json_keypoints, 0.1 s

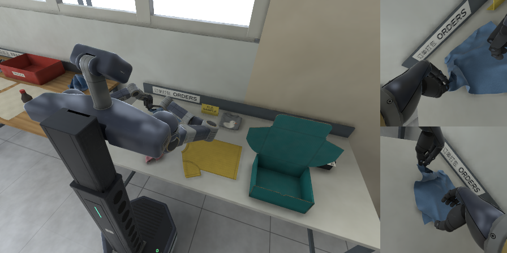R 535 -4 65, 2 1 -100, 93 36 2, 55, tips 15 11 125, 21 82 125, 4 82 125, -13 82 121, -28 84 109. L 592 162 70, 1 -1 -100, -99 11 -1, 0, tips 15 -39 124, 22 -51 126, 4 -45 124, -13 -47 122, -28 -49 110. Base. Camera -417 -473 923, 72 22 -66, 33 -94 4
{"right": {"points": [532.5, -4.8, 185.3, 500.2, -17.7, 64.5, 570.2, 9.7, 66.2], "thumb": [14.7, 11.5, 124.8], "index": [21.3, 81.6, 125.4], "middle": [3.8, 81.8, 125.4], "ring": [-12.6, 82.1, 121.4], "little": [-27.6, 84.2, 109.3]}, "left": {"points": [590.8, 163.1, 190.0, 582.5, 163.4, 69.9, 602.3, 161.1, 70.2], "thumb": [15.3, -38.8, 124.1], "index": [22.0, -51.0, 125.7], "middle": [4.1, -45.4, 124.1], "ring": [-12.6, -47.0, 121.7], "little": [-28.0, -49.2, 109.5]}, "base": [0.0, 0.0, 0.000]}

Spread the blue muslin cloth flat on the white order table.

{"right": {"points": [533.4, -2.4, 183.7, 500.6, -14.8, 62.9, 571.3, 11.4, 64.6], "thumb": [14.8, 11.3, 124.8], "index": [21.5, 81.9, 125.1], "middle": [3.9, 81.9, 125.4], "ring": [-12.6, 82.2, 121.3], "little": [-27.5, 83.9, 108.8]}, "left": {"points": [590.6, 162.9, 189.9, 582.2, 163.2, 69.8, 602.1, 160.9, 70.0], "thumb": [16.3, -47.9, 121.1], "index": [20.7, -44.1, 123.4], "middle": [4.2, -44.8, 123.7], "ring": [-12.6, -47.6, 121.7], "little": [-27.9, -49.1, 109.5]}, "base": [-0.2, 0.0, 0.000]}
